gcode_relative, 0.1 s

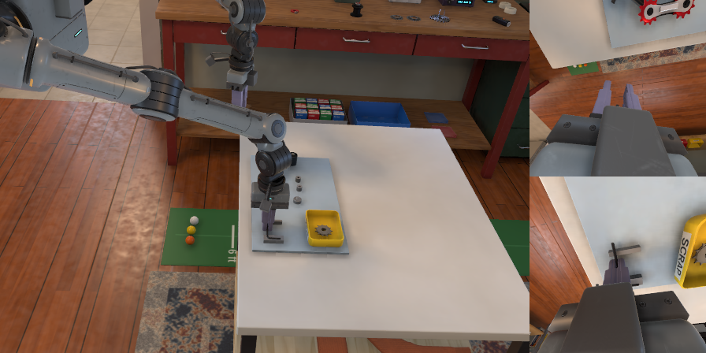R 572 0 29, 0 0 -100, 99 15 0, 4. L 435 320 193, 0 1 -100, -19 -98 -1, 25. Base. Camera 642 -1099 984, -6 81 -59, 99 13 7

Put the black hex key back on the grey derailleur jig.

T1 G91 G1 X0.0 Y0.0 Z0.0 A0.0 B0.0 C0.0 S27.4
